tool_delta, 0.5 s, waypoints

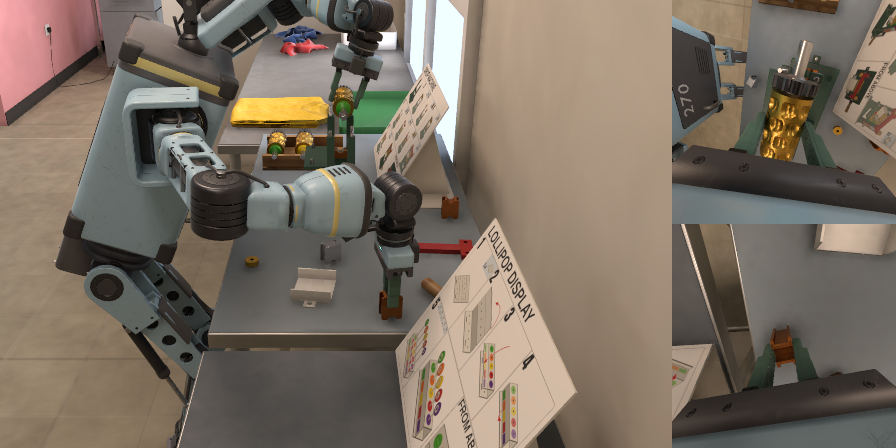R 103 718 1124, -2 100 0, -17 -1 99, 25. L 19 490 1635, -31 95 0, 95 31 1, 50. Base. Camera 762, 0 45 89, 100 0 0

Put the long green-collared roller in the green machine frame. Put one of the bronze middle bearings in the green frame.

R501499501500500500491 L483500512500500500491 B499500500
